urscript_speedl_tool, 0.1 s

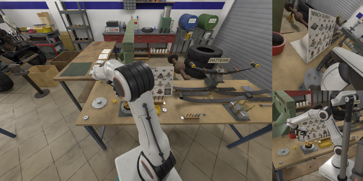R -123 594 593, -1 100 2, 94 1 35, 34, tips 22 29 177, 21 105 178, 9 64 89, -14 60 79, -31 59 73. Base. Camera 720, 0 69 73, 100 0 0

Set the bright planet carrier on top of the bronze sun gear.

speedl(in_tool([-0.180, 0.077, -0.037, 0.00, -0.01, 0.70]), a=5)
rq_move(220)
set_thumb([0.000, 0.000, 0.000])
set_index([0.000, 0.000, 0.000])
set_middle([0.000, 0.000, 0.000])
set_ring([0.000, 0.000, 0.000])
set_little([0.000, 0.000, 0.000])
set_base([0.000, 0.000, 0.00])
